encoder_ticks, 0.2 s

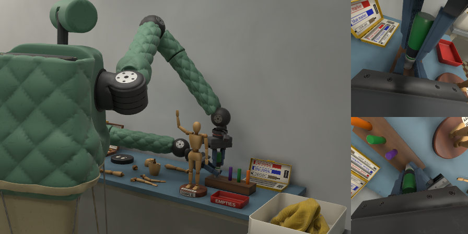R joints 118 -8 136 123 84 41 -140, 547 -533 108, 0 0 -100, -64 77 0, 26. L joints 62 -6 -94 81 99 -25 -41, 547 -534 64, -23 -88 -41, -97 25 0, 23. Torso joints 654. Base. Camera -1553 -741 691, 97 19 -18, 20 -98 5
3393,1960,3598,3443,3008,2515,454,26,2757,1978,984,2965,3173,1768,1585,23,654,0,0,2048

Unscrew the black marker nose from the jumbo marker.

3404,1974,3611,3443,2998,2497,208,41,2756,1978,984,2963,3174,1767,1584,0,654,0,0,2048
